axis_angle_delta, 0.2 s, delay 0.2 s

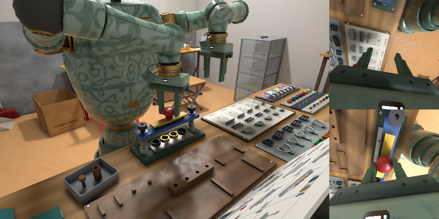R 409 -17 921, -1 0 -100, -91 -42 1, 42. L 386 219 982, 1 0 -100, -100 3 -1, 60. Base. Camera 857 -382 1199, -71 55 -43, 62 78 -2

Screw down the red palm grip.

right position: -0.1 0.0 0.0; rotation: -0.01 -0.01 -1.00 51.7; gripper: 3.2
left position: 0.0 0.0 0.0
base: 0.0 0.0 0.0
